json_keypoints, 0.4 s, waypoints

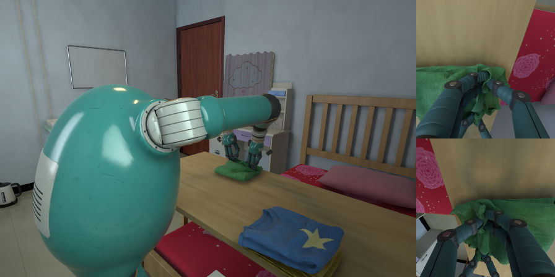R 633 -31 863, 16 21 -96, -98 -4 -17, 0, tips 0 -12 146, 12 4 147, -12 2 147. L 647 103 864, 18 -20 -96, 98 7 17, 0, tips 0 8 146, 12 -3 146, -12 -5 148. Base. Camera -276 -666 1273, 66 71 -24, 73 -68 1
{"right": {"points": [613.4, -56.7, 978.6, 642.4, -30.9, 864.7, 622.7, -31.8, 861.2], "thumb": [0.0, -12.3, 145.6], "index": [11.5, 4.4, 146.5], "middle": [-11.5, 2.0, 147.1]}, "left": {"points": [625.3, 126.4, 979.2, 657.3, 103.5, 865.4, 637.7, 102.0, 862.0], "thumb": [0.0, 8.3, 145.7], "index": [11.5, -3.4, 145.9], "middle": [-11.5, -4.8, 147.6]}, "base": [0.0, 0.0, 0.000]}

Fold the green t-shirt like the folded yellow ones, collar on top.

{"right": {"points": [613.1, -57.4, 975.1, 642.0, -31.7, 861.1, 622.3, -32.5, 857.7], "thumb": [0.0, -3.0, 141.5], "index": [11.5, -0.8, 144.1], "middle": [-11.5, -4.5, 143.6]}, "left": {"points": [626.8, 126.2, 975.9, 658.9, 103.3, 862.1, 639.3, 101.9, 858.7], "thumb": [0.0, 1.1, 142.4], "index": [11.5, 0.9, 144.6], "middle": [-11.5, 3.2, 144.1]}, "base": [-0.1, 0.0, 0.000]}
